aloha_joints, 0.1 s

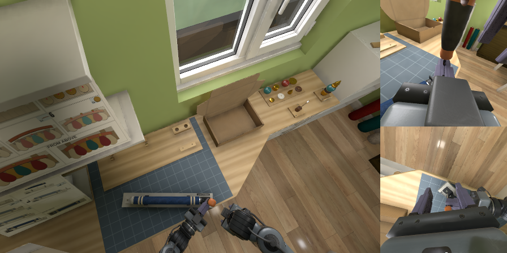R joints -39 32 -30 130 -17 -81 5, 118 -164 181, 0 0 -100, -82 57 0, 58. L joints -26 11 -56 73 18 30 -3, 167 -87 115, 72 -66 -21, -67 -74 0, 5. Torso joints 720. Base. Head 0 69. Camera 216 0 987, 36 0 -93, 0 -100 0
[-0.450, 0.186, -0.980, 1.277, 0.319, 0.529, -0.060, 0.05, -0.681, 0.563, -0.518, 2.269, -0.304, -1.411, 0.083, 0.61, 0.720, 0.000, 0.000, 0.000, 0.001, 1.200]

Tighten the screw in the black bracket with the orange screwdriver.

[-0.447, 0.184, -0.979, 1.271, 0.318, 0.532, -0.059, 0.00, -0.622, 0.524, -0.557, 2.244, -0.305, -1.451, 0.087, 0.61, 0.720, 0.000, 0.000, 0.000, -0.001, 1.199]
